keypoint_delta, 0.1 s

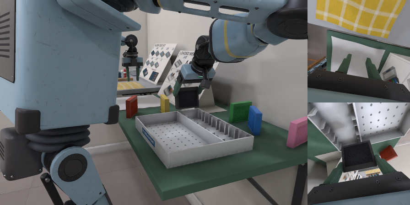R 125 176 789, -22 78 58, -94 -1 -34, 91. L -120 194 1218, 0 100 -1, 94 0 34, 44. Base. Camera 308, 0 27 96, 100 1 0

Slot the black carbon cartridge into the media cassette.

R525513495482472524500473530 L500500500 B500500500
